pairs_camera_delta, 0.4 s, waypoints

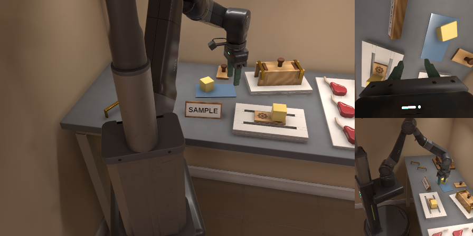R 214 -154 1116, 5 78 63, -22 -60 77, 56. Base. Camera 704, -4 -78 -63

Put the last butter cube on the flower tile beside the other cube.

position x=-87 y=-44 z=+83 rotation rx=-0.5 ry=-11.8 rz=-8.9 | base forward=+0 left=+0 turn_left=+0.0
